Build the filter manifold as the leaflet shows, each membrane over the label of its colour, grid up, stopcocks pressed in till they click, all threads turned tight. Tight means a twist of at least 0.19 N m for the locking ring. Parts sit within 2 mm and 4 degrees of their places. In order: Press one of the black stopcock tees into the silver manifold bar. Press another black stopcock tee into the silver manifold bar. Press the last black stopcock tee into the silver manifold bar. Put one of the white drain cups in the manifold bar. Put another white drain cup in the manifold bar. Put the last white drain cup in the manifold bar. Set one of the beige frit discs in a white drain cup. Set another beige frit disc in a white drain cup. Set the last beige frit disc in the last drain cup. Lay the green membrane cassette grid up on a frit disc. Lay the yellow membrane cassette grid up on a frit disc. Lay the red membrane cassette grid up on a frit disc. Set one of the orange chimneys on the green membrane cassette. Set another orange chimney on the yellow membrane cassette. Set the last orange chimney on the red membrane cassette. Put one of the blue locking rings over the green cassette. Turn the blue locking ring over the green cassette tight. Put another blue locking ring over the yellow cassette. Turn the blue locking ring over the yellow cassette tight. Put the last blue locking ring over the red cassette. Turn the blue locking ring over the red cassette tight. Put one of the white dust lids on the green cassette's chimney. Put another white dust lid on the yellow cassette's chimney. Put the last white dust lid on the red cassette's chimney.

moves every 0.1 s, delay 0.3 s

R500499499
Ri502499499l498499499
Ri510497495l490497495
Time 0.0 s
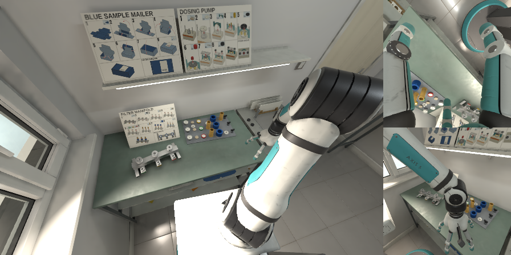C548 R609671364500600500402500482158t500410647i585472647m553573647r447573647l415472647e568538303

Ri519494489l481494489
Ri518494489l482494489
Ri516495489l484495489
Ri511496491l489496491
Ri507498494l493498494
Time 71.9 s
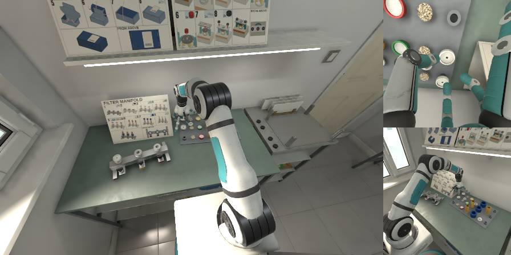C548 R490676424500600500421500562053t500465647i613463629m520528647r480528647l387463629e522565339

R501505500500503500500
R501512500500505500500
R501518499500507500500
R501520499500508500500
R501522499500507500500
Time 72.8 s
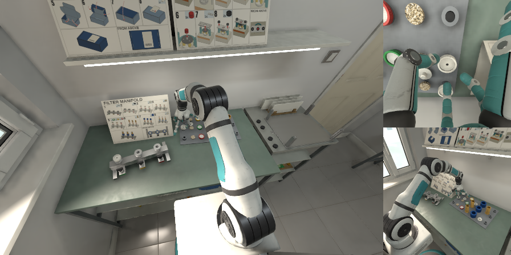C548 R490687424500600500430500571053t500465647i613463629m520528647r480528647l387463629e521572342

R501501499
hold
Rt500502500m498497500r501498500
Rt500506500m496495500r503495500
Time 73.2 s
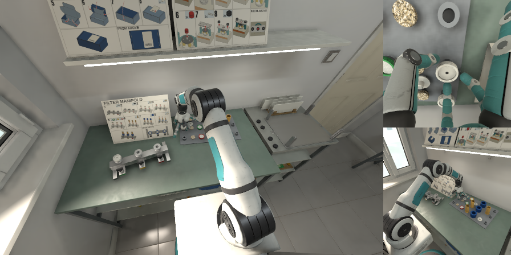C548 R490692424500600500431500572053t500465647i613463629m520528647r480528647l387463629e520574343

hold
Rt500506500m496495500r503495500
Rt500505500m496494500r503495500
Rt500506500r504495500
Rt500502499m498497498r501499499
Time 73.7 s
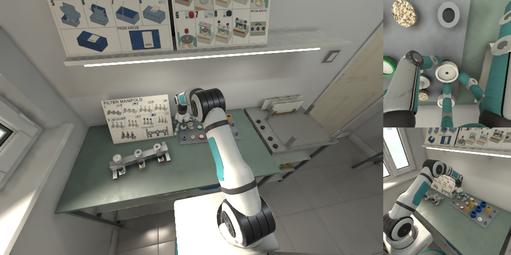C548 R490692424500600500431500572044t500470647i613463629m517524647r482525647l387463629e520574343

Rt500505497m497495497r503497498l502501502
Rt500507496i496502504m496494496r504496497l505502505
Ri493502506m496494497l506502505
Ri493503506r503496498l506502505
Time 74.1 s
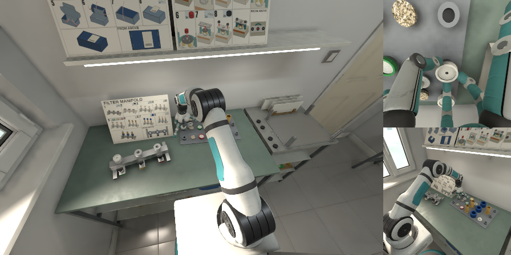C548 R490692424500600500431500572038t500473648i613463629m515522648r484522648l387463629e520574343

Ri494502505l506502505
Ri494502504l506502505
R501497499i495502504l506502504
R501490499i496501503l502501502
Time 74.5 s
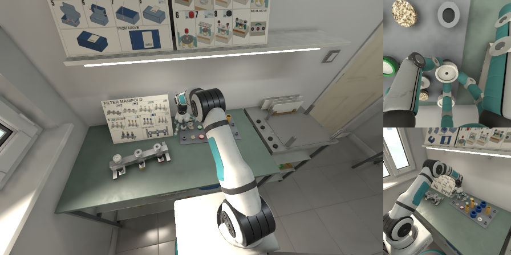C548 R490692424500600500431500572037t500473647i606466635m515521647r484522647l394465635e520574343

R501482499i496501502l501500500
R501474499i499500500l502501501
R500468498i499500500
R498462496i497501502l504501502
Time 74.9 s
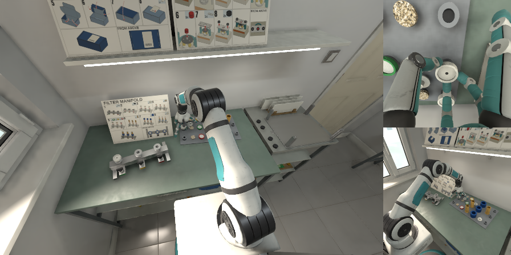C548 R490691424500600500431500572037t500473647i601467639m515521647r484522647l400467639e520573343

R494461492500499500500i495502503l504501502
R488469486500498500500l504501502
R482480481500497500500
R474489474500497500500
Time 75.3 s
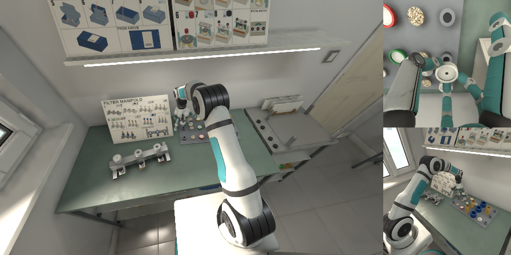C548 R489676423500600500431500572037t500473647i597468641m515521647r484522647l403468641e522564337

R468493467500496500500
R465494463499496500500
R464493462499496500500
R463493463500495500500
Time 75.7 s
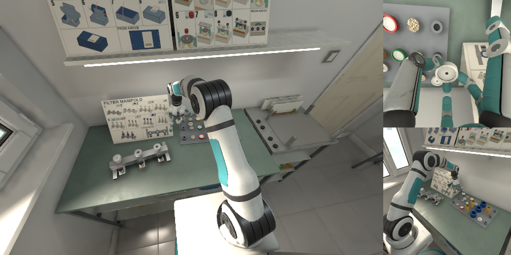C548 R481669415500600501428500569037t500473647i594470643m515521647r484522647l405469642e519559332

R463494463500495501500
R464495462500495501500
R464494462500496500500
R463493463499496500500
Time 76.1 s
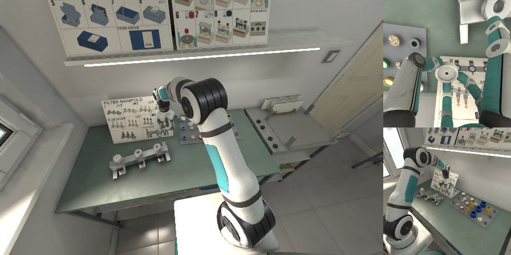C548 R466666400501600500424500564037t500473647i594470643m515521647r484522647l406469642e514554324

R464494463499495501500
R464494463500495501500
R464493463500496500500
R466494465500496500500
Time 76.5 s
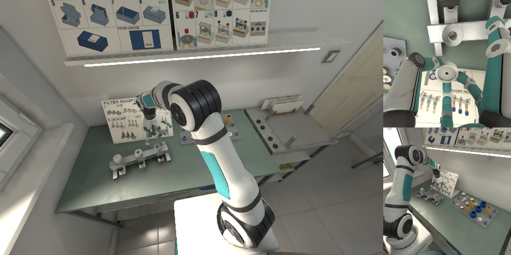C548 R447664382501600500419500558037t500473647i594470643m515521647r484522647l406469642e507551315

R471495469499496500500
R478496477499497501500
R485496484500498501500
R493497491
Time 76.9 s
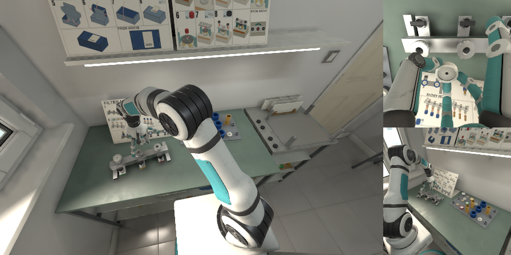C548 R433662368501600501416500554037t500473647i594470643m515521647r484522647l406469642e502551310

hold
hold
hold
R502509500
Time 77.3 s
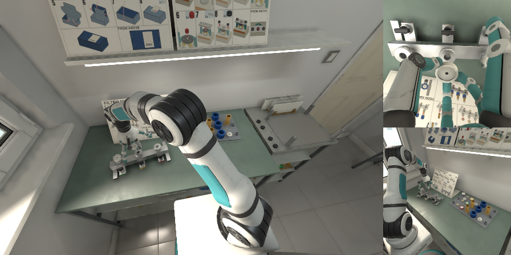C548 R426661361500600500414500551037t500473647i594470643m515521647r484522647l406469642e499551307

R502519500
R501521499
R501516499
R501511499
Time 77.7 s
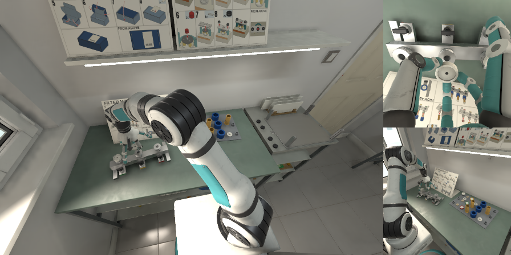C548 R426665361500600500414500551037t500473647i594470643m515521647r484522647l406469642e498553308

R502509499i499500500m497494498r503495498l501500501
R501509499
R501510500
R501509499
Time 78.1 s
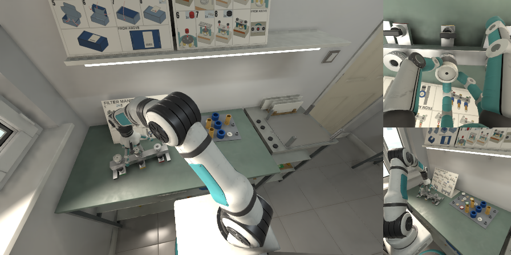C548 R426671361500600500414500551037t500473647i594470643m515521647r484522647l406469643e496555309

R502507499
hold
R501499499
R501499499
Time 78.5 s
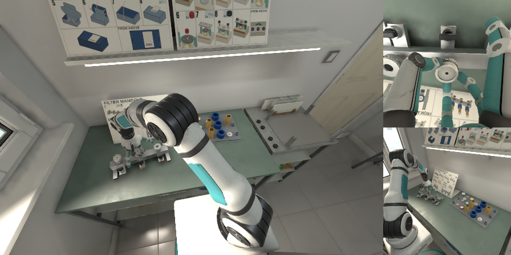C548 R426675361500600500414500551037t500473647i593470643m515521648r484522647l406469643e495556310

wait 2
Rt500503499m498497499r501498499
Rt500499500m500499500r500499500
Rm500501500r500501500
Rm501501500r500501500
Rt500499500r499501500
Rm501501500r499501500
Rt500495500i501500499m503504500r497504500l499500499
Ri510497494m503505499l490497494
Rt500497500i512496493l487496491
Ri511496493m501502499l487496491
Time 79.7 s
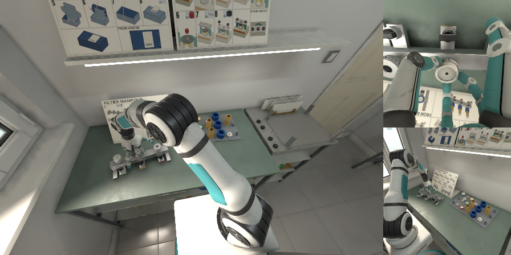C548 R426676361500600500414500551042t500471647i593470643m517523648r482523647l406469643e495557310

R501495499i510497492l490497492
R501487499i508497493l493498494
R501482499i506498495
R501481499l497499497
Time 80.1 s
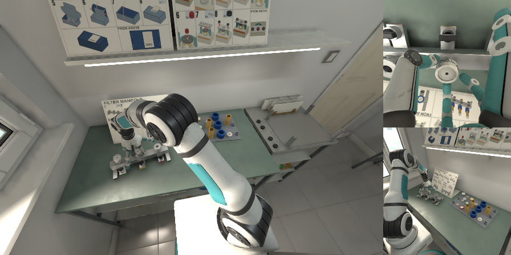C548 R426676361500600500414500551050t500467647i604466636m519527647r480527647l395466636e495557310

R501486500
R501496500
R502502499
R501502499
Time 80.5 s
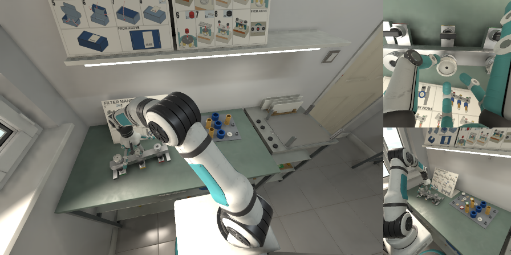C548 R426669361500600500414500551051t500467647i613463629m519527647r480527647l390464631e497554308

R501500499
hold
hold
Rt500497501i499500501m502502501r499502501l499500499
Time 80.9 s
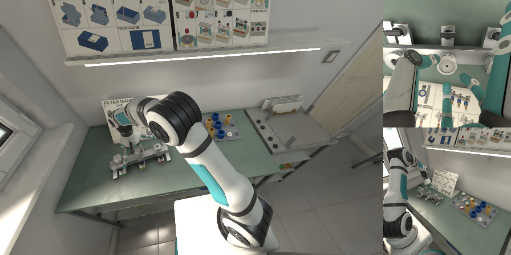C548 R426669361500600500414500551051t500467647i613463629m519527647r480527647l389464631e497554309

Rt500484504i493502506m510513504r491513504l505502504
Rt500464504i483506512m521529504r479529504l515505510
Rt500454500i477508515m528539500r472539500l521507513
Rt500461495i480507511m524533496r476533495l517505509
Rt500478495i488504506l509503503
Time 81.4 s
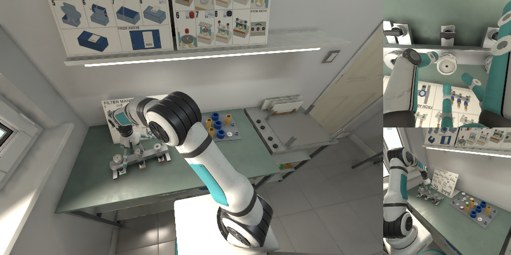C548 R426669361500600500414500551070t500456650i609464633m525535650r475534650l394466635e497554309

hold
hold
Rl498499498
hold
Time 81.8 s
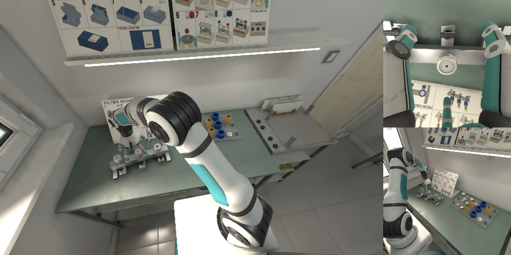C548 R426669361500600500414500551158t500411647i586472646m552572647r448571647l416473648e497554309

R505497503500501500500t500507500i496501500m498497500r502497500l503501500
R511493509500503500500t500510500i493502500m496494500r504494500l506502500
R521492517500506500500t500511500i491503500m495492500r506492500l509503500
R531495524500509500500t500509500i491503500m494492500r506492500l509503500
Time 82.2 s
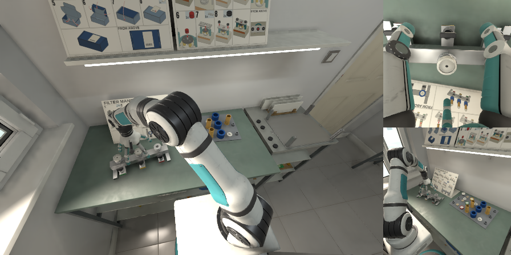C548 R426669361500600500414500551158t500410647i586472647m553573647r447572646l415472647e497554309

R539498526500511500500t500506500i490503500m494492500r506492500l510503500
R545500525500512500500t500505500i490503500m494492500r506492500l510503500
R548501522500512500500t500505500i490503500m494492500r507491500l510503500
R549501520500512500500t500505500i490503500m494492500r507491500l510503500
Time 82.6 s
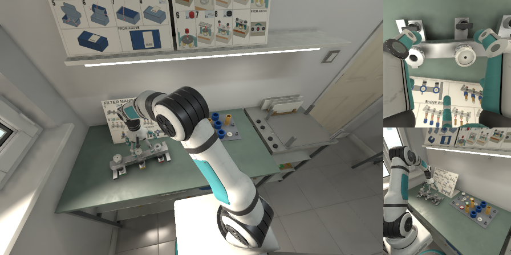C548 R439667371500600500421500562135t500425647i573476647m545562647r455561647l427476647e503552312

R550501519500511500500t500506500i489504500m494492500r507491500l510503500
R550501518500511500500t500507500i489504500m494492500r507491500l510504500
R550502518500511499500t500508500i489504500m494492500r507491500l511504500
R550502518501511499500t500508500i489503500m494491500r507490500l511504500
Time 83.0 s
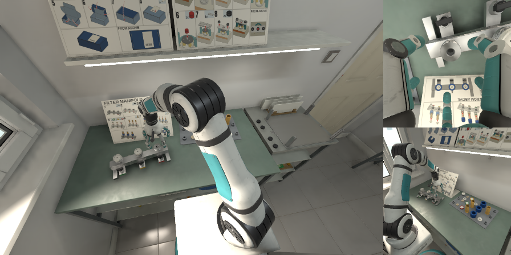C548 R456668379500600499432500573117t500431647i562480647m538553647r462552647l438480647e510549314

R549502520501511500500t500509500i489503500m493491500r507490500l511503500
R547501524500512500500t500508500i489503500m493490500r507490500l511503500
R543501530500512499500t500509500i489504500m493490500r507490500l511503500
R537502536500512499500t500510500i490504500m493490500r503496500l511504500
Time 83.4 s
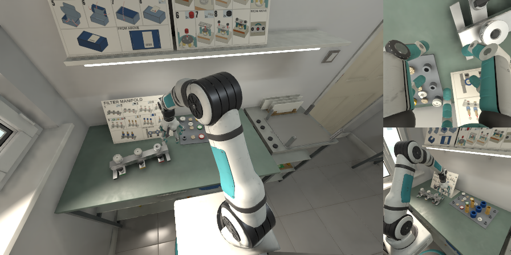C548 R478670388500600500445500584093t500440647i549484647m531543647r471541647l451484647e519546317

R527502542500513500500t500510500i495502500m496495500r503496500l506502500
R516502548501513500500t500511500i496501500m497496500r502497500l505502500
R506502550501511500500t500511500
R498502551500510500500t500506500
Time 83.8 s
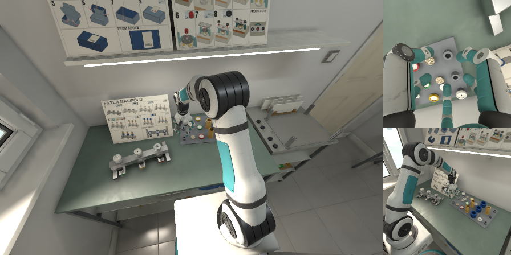C548 R494671402500600499461501592068t500452647i536488647m523531647r477531647l464488647e525549323

R491502550500509500500t500502499i497501499m498497499r502497499l502501499
R487503548501508500500t500502500i499500500m499499500r500499500l500500499
R487504543501506500500
R488505535501505500500i501500500m500501500
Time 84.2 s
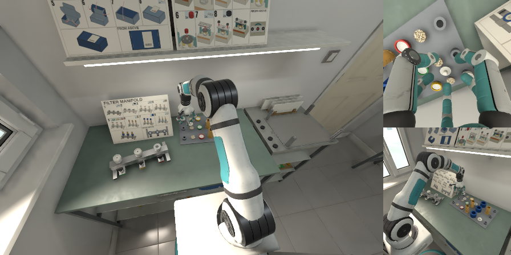C548 R496672424500600499477501597056t500463647i534489647m521529647r479529647l467489647e525561336

R490506527501504500500
R492505520501503500500
R496503513
R499501505
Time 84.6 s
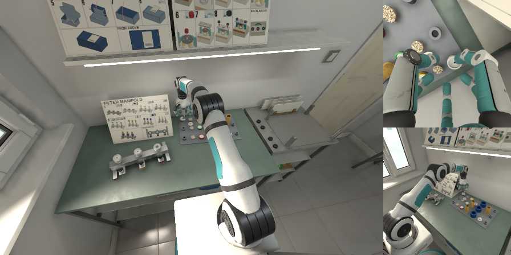C548 R490675441500600498486502599054t500465647i533489647m520528647r479528647l467489646e521581348

hold
hold
hold
R501508498
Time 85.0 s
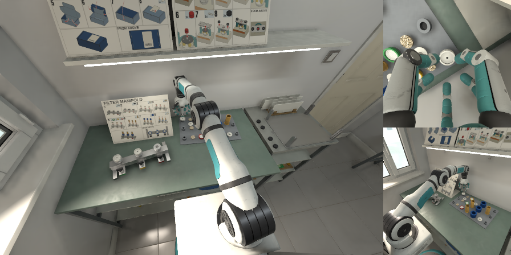C548 R488676446500600499488501599054t500465647i533489647m520529647r479528647l467489646e520593352

R501519498501501500500
R501528498
R501530498501500501500
R501525498
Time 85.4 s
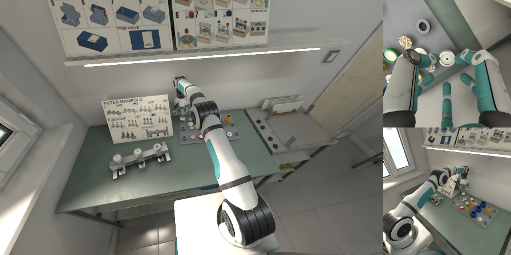C548 R488679446500600499488501599054t500465647i533489647m520529647r479528647l467489646e520593352

R501517499
R501508499
hold
hold
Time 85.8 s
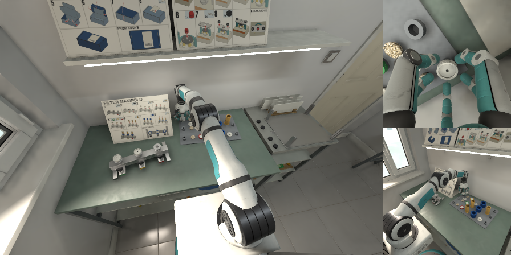C548 R488691446500600500489500599054t500465647i533489647m520529647r479528647l467489646e519598353

Rt500503500i498500500m499498500r502499500l501500501
R501499499t500506500i495501500m497495500r503496500l504501501
Rt500506500r503496500l504501500
Rt500506500i495502500m497495500r503496500l506502500
Rt500506500i495502500m497495500r503496500l506502500
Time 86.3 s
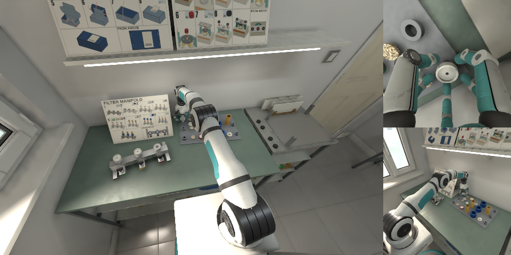C548 R488692446500600500489500599053t500466647i533489647m520528647r480528647l467489646e519598353

Rt500506500i495502500m497495500r503496500l505502500
Rt500501500i495502500m499499500r500499500l506502500
Rt500503499i499500500m498498499r501498499l502501499
Rt500507497i495502498m495493497r504494497l506502497
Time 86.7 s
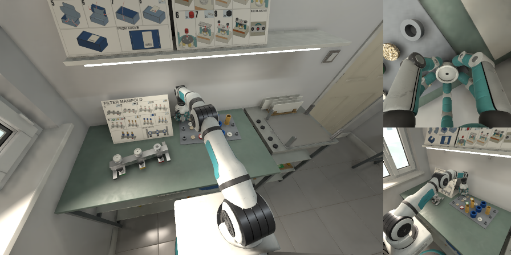C548 R488692446500600500489500599040t500473647i527491647m517523647r483523647l473491647e519599353

Rt500509496i492502496m493490495r507491495l509503495
Rr506491496
hold
Rm494492496
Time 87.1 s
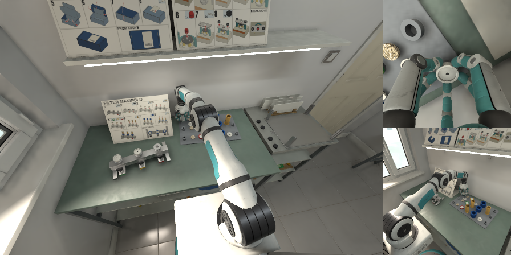C548 R488692446500600500489500599038t500475647i525492647m516522648r484523647l474492647e519599353

Rl509502497
hold
R501497499
R501490499
R502482498
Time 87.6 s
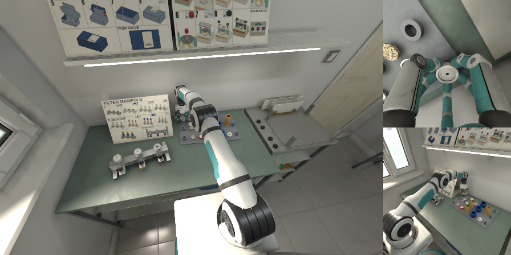C548 R488692446500600500489500599037t500475647i524492647m516522647r484523647l474492647e519599353

R502476495500499500500
R503474491
R504478480500496500500
R506483467500494500500
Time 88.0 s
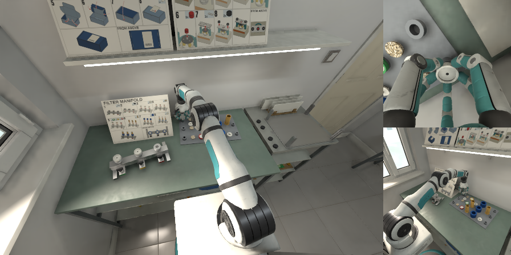C548 R488688445500600500489500599038t500475647i524492647m516522647r484523647l474492647e520596352

R507486456500492500500
R507487451500491500500
R504488448500490500500
R501488446499490500500t500507497i493503497m493492496l509502496
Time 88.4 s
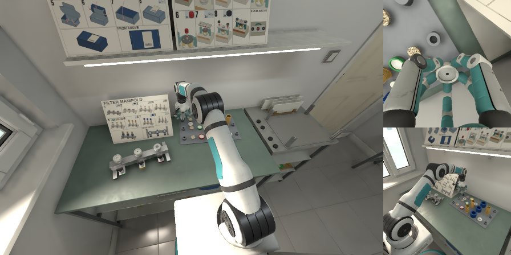C548 R490679435500600501482499598037t500475647i524492647m516522647r484523647l474492647e521580347

R496488446499489499500
R490488448499489499500
R483488450499489500500
R477487453499489500500
